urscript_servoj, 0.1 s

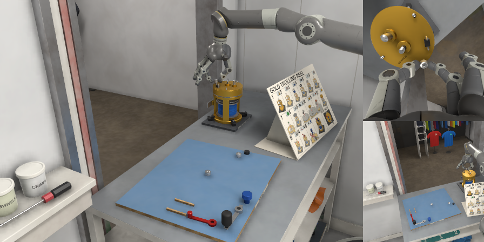R joints 7 74 4 20 -34 94 -76, 870 -91 1007, 13 -4 -99, 73 68 7, 17, tips 0 -20 175, 30 95 176, 0 20 178, -30 95 176. Torso joints 817. Base. Camera 98 1320 1522, 52 -75 -41, -83 -56 -4
servoj([0.1143, 1.2968, 0.0728, 0.3436, -0.5917, 1.6349, -1.3275])
rq_move(227)
set_thumb([0.000, -0.020, 0.175])
set_index([0.030, 0.095, 0.176])
set_middle([0.000, 0.020, 0.178])
set_ring([-0.030, 0.095, 0.176])
set_torso([0.817])
set_base([0.000, 0.000, 0.0000])

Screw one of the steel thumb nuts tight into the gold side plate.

servoj([0.1207, 1.2747, 0.0878, 0.3913, -0.5822, 1.5955, -1.3626])
rq_move(224)
set_thumb([0.000, -0.022, 0.175])
set_index([0.030, 0.097, 0.175])
set_middle([0.000, 0.021, 0.178])
set_ring([-0.030, 0.097, 0.175])
set_base([0.000, 0.000, 0.0005])
